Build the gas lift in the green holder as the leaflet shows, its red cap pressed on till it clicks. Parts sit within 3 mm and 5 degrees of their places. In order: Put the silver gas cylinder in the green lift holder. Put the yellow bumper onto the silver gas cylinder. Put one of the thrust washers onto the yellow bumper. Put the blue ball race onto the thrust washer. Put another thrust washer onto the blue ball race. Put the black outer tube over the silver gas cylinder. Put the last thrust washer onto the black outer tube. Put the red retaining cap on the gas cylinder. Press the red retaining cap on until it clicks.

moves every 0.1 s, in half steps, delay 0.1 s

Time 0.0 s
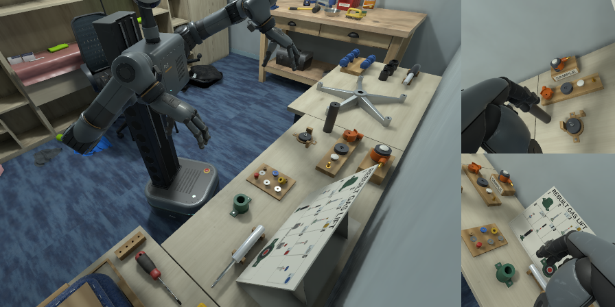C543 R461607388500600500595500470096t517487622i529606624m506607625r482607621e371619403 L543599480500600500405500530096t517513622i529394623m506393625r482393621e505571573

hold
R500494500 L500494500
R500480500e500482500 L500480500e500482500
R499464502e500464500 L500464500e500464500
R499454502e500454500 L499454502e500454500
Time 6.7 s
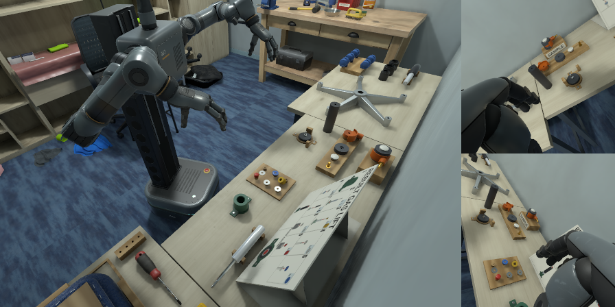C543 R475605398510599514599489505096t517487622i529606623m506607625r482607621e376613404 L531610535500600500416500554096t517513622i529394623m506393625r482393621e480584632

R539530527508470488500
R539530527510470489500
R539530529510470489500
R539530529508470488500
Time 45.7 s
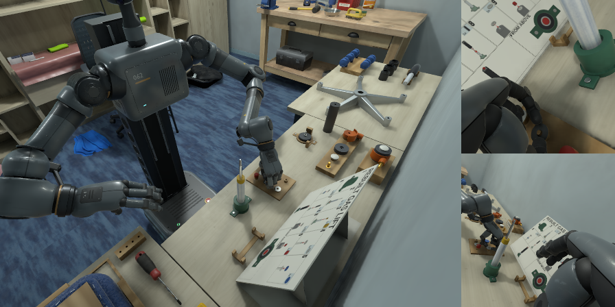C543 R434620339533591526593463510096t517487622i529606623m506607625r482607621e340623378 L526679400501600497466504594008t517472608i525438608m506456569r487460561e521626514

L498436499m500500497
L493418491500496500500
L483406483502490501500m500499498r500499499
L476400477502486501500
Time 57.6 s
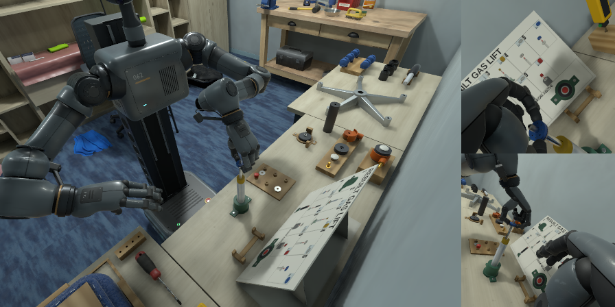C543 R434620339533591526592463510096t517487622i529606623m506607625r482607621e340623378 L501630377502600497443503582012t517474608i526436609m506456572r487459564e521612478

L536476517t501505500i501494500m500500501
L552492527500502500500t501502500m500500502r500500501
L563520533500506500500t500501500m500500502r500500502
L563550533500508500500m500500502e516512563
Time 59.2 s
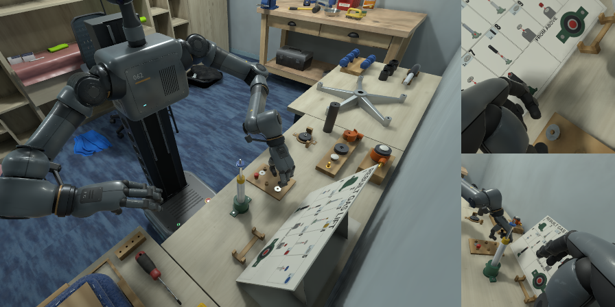C543 R434620339533591526592463510096t517487622i529606623m506607625r482607621e340623378 L535671395501600497458503591018t517478608i526430609m506456575r487459566e523622509

hold
L504514489
L508528477499502502500
L505534480
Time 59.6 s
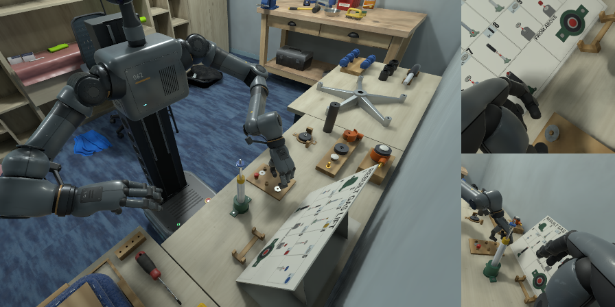C543 R434620339533591526592463510096t517487622i529606623m506607625r482607621e340623378 L535674393501600498459503591018t517478608i526430609m506456575r487459566e522624507

L503532491498500499500
L501530498
L500524500
L499516502
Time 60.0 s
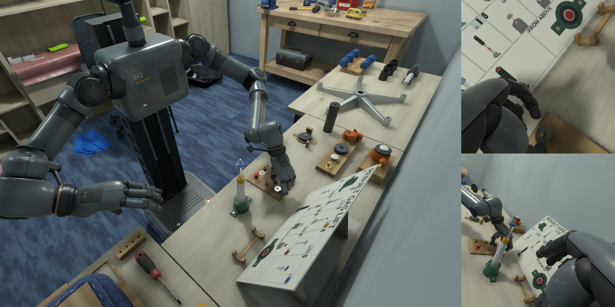C543 R434620339533591526592463510096t517487622i529606623m506607625r482607621e340623378 L536681391501600497459503591018t517478608i526430609m506456575r487459566e521627505

hold
hold
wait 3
Lt500495500i499505500
hold
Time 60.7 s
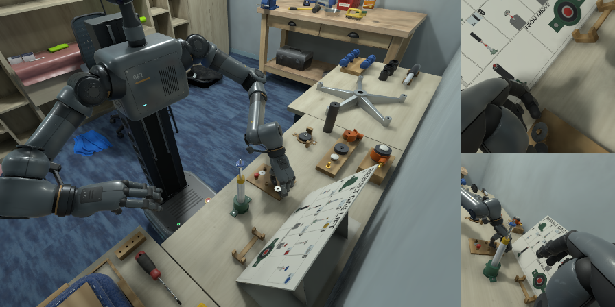C543 R434620339533591526592463510096t517487622i529606623m506607625r482607621e340623378 L536681392501600497459503591018t517478608i526430609m506456575r487459566e520627505

Li499505500
Lt500498500i499505500
Li499505500
Lt500498500i499505500
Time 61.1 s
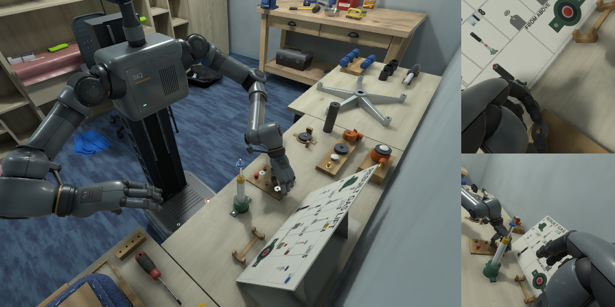C543 R434620339533591526592463510096t517487622i529606623m506607625r482607621e340623378 L536681392501600497459503591010t517473608i525437609m506456575r487459566e520627505

Lt500500499i500501499
Lt501498499i500502498m500500497r500500497
L500492500
L500478500t501496499i500504499m500500497r500500497
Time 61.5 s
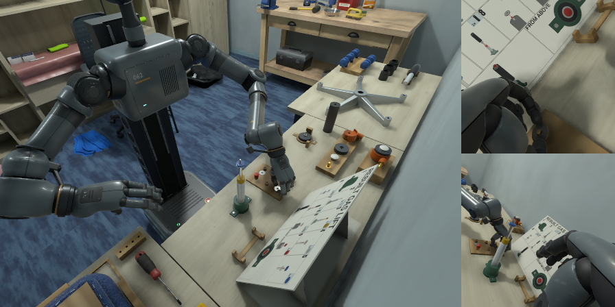C543 R434620339533591526592463510096t517487622i529606623m506607625r482607621e340623378 L536681392501600497459503591009t517473607i525439609m506456573r487459565e521627505

L499456497m500500497r500500497
L496434499m500500497
L487416495500496500500m500500497r500500497
L474404489500492500500i500505498m500500497r500500497e517466489
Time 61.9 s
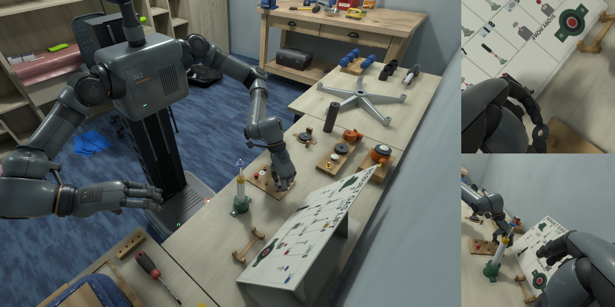C543 R434620339533591526593463510096t517487622i529606623m506607625r482607621e340623378 L535670391501600497458504591008t518472608i525439609m506456569r487459561e523623505

L465400485502492501500t500497499m500500497r500499498
L462398482502490501500
L458400481500490500500
L459402483500490500500
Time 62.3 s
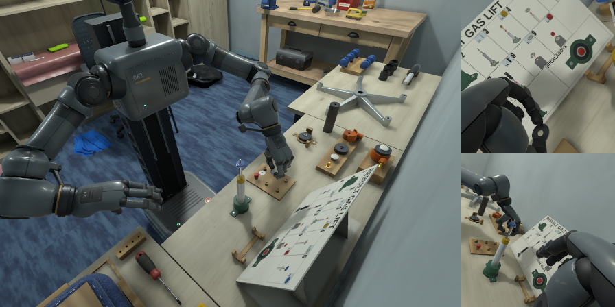C543 R434620339533591526593463510096t517487622i529606623m506607625r482607621e340623378 L527648388501600497452504587008t517472608i525439610m506456566r487458559e525616499

L457400483502490501500
L458404481502490501500
L450418478500492500500
L439444474500494500500
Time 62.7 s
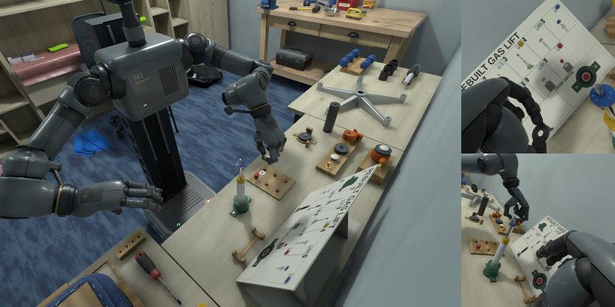C543 R434620339533591526593463510096t517487622i529606623m506607625r482607621e340623378 L518627384501600497445503583008t517472608i525439610m506456566r487458559e526609488

L437468474e490480450
L445488476
L462498482
L484502492
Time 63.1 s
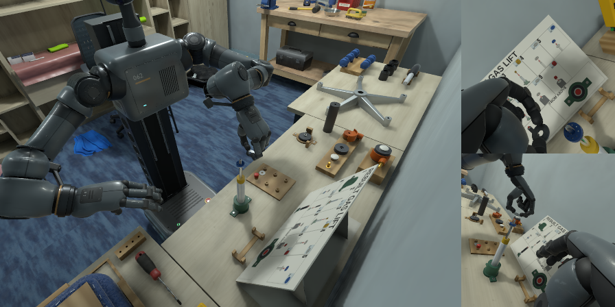C543 R434620339533591526593463510096t517487622i529606623m506607625r482607621e340623378 L506621378501600497443503582008t517472608i525439610m506456566r487458559e523607479

hold
hold
hold
L494500498497500503500
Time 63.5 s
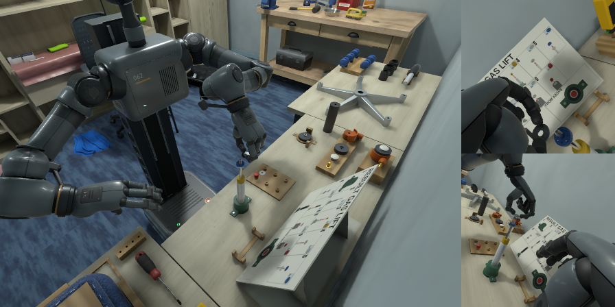C543 R434620339533591526593463510096t517487622i529606623m506607625r482607621e340623378 L505622378501600497444503582008t517472608i525439610m506456566r487458559e523607479

L489502496495500507500
L484502497493500508500
L484504497493500508500
L489508496495500507500
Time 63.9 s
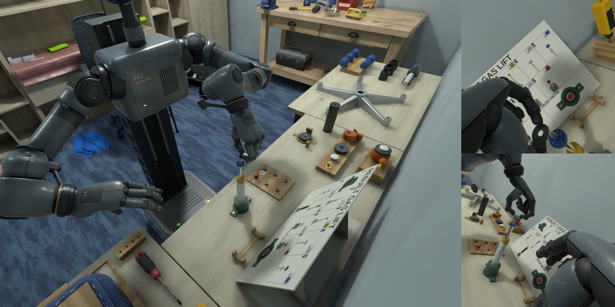C543 R434620339533591526592463510096t517487622i529606623m506607625r482607621e340623378 L502622377497600493443504582008t517472608i525439610m506456566r487458559e523609479

L492512497496500505500
L496516499
L500518500
L500518500
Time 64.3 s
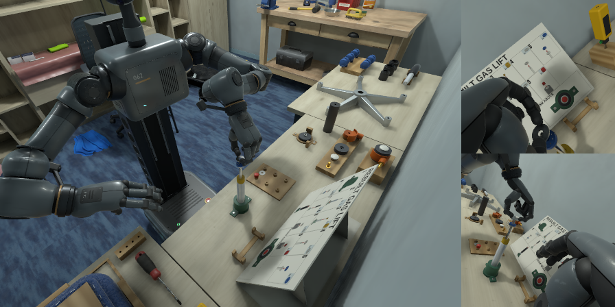C543 R434620339533591526592463510096t517487622i529606623m506607625r482607621e340623378 L501625376494599491443504582008t517472608i525439610m506456566r487458559e522611480

L499516502
hold
L500502500
hold
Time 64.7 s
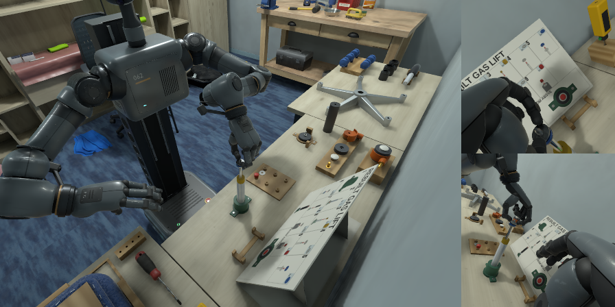C543 R434620339533591526592463510096t517487622i529606623m506607625r482607621e340623378 L501628376494599491443504582008t517472608i525439610m506456566r487458559e522612481

hold
L500500500t500498499i500503498r500500499
L500502500t500499500i500501500r500500499
Lt500501500i500499500r500500501
L502498501t500502500i500498500r500500501
L505484504t500503500i500498500
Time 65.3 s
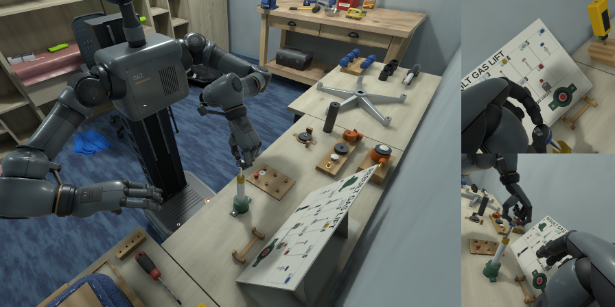C543 R434620339533591526592463510096t517487622i529606623m506607625r482607621e340623378 L501628376494599491443504582009t517473608i525438610m506456566r487458559e522613481

L507468505t500506501i501492500m500500503r500501503
L507462505t500506500i501492499m500500506r500501505
L508466503t500503499m500500506r500501505
L504482501t500500499m500500505r500500504
